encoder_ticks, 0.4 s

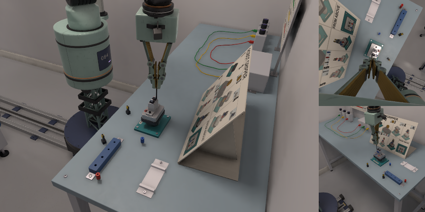R joints 32 33 109 1 39 -139, 634 -378 178, 0 1 -100, -96 -28 0, 3. Torso joints 159. Camera 928 -1038 629, -31 73 -61, 91 41 2
2416,2422,3288,2058,2489,466,3,159

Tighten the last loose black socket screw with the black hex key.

2416,2413,3294,2055,2491,469,0,159
